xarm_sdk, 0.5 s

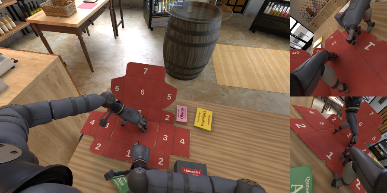R 302 130 805, 10 3 -99, 93 36 11, 34, tips 17 13 108, 16 78 107, 6 44 74, -10 40 66, -21 40 59. L 433 206 814, 3 -3 -100, -11 99 -4, 96, tips 14 13 122, 21 -106 124, 2 -107 125, -13 -107 122, -28 -104 102. Base. Head 20 50. Camera 116 25 1494, 61 22 -76, 34 -94 0
right.set_servo_cartesian([301.8, 129.8, 805.5, 173.9, 0.2, 110.9])
right.set_gripper_position(297)
right.move_thumb(16.5, 12.6, 108.5)
right.move_index(15.8, 78.4, 107.5)
right.move_middle(6.2, 43.8, 74.4)
right.move_ring(-9.9, 40.1, 66.1)
right.move_little(-21.4, 39.5, 59.1)
left.set_servo_cartesian([433.1, 206.4, 814.5, -178.0, 1.4, -173.4])
left.set_gripper_position(850)
left.move_thumb(13.9, 13.2, 122.2)
left.move_index(21.1, -105.6, 124.0)
left.move_middle(2.4, -107.1, 125.2)
left.move_ring(-13.0, -106.6, 121.7)
left.move_little(-27.7, -104.0, 102.0)
base.move(0.0, 0.0, 0.0)
head.move(20.0, 50.0)

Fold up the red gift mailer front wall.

right.set_servo_cartesian([319.3, 132.3, 834.5, 173.7, 0.2, 110.7])
right.set_gripper_position(228)
right.move_thumb(15.2, 19.2, 105.1)
right.move_index(15.6, 78.4, 107.4)
right.move_middle(6.2, 43.9, 74.4)
right.move_ring(-9.5, 40.2, 65.5)
right.move_little(-20.5, 39.5, 59.1)
left.set_servo_cartesian([431.1, 206.4, 795.6, -178.8, 0.2, -173.1])
left.set_gripper_position(793)
left.move_thumb(18.0, 8.2, 123.2)
left.move_index(20.8, -106.2, 123.9)
left.move_middle(1.0, -108.6, 127.0)
left.move_ring(-12.9, -106.6, 121.7)
base.move(0.1, 0.0, 0.0)
